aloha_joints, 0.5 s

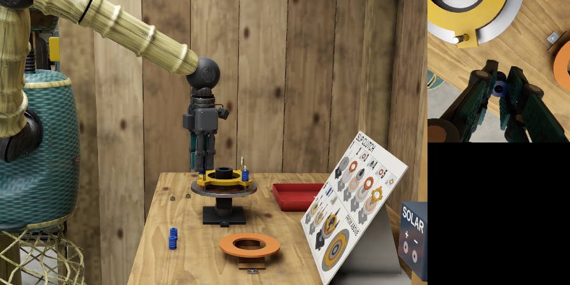R joints 158 32 17 110 -41 -62 -4, 664 -306 188, -1 0 -100, 53 -85 -1, 15. Torso joints 498. Base. Camera 881 -1688 512, -13 97 -19, 99 14 1
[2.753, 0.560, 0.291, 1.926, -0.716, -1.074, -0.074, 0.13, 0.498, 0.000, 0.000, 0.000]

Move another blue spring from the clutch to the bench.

[2.685, 0.663, 0.162, 1.916, -0.846, -0.977, -0.151, 0.00, 0.498, 0.000, 0.000, 0.000]
